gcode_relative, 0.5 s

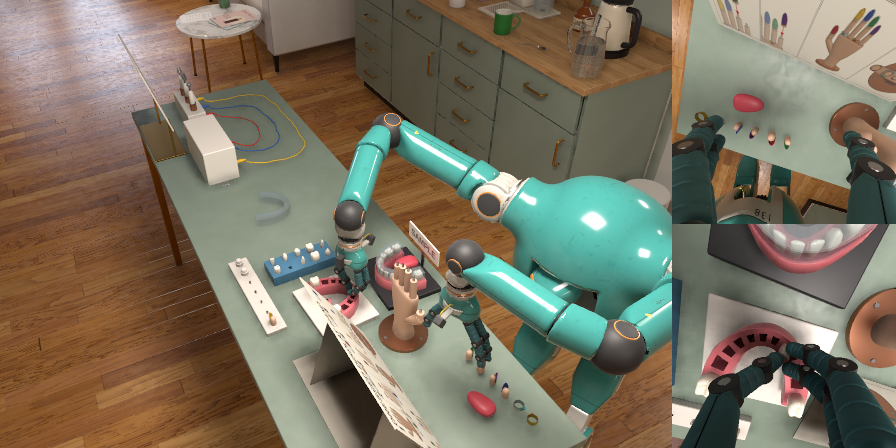R 399 -428 890, 0 -1 -100, -6 100 -1, 0, tips 0 -9 146, 12 10 147, -12 5 145. L 431 -86 990, 0 0 -100, 0 -100 0, 126, tips 0 75 145, 12 -74 147, -12 -74 147. Base. Camera 1205 396 2039, -53 -57 -63, -71 70 -4

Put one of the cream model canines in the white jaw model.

T1 G91 G1 X0.0 Y0.0 Z0.0 A0.0 B0.0 C0.0 S12.7
T1 M100 (thumb) 0.0 -4.9 0.0
T1 M100 (index) 0.0 3.6 -0.8
T1 M100 (middle) 0.0 7.4 0.6
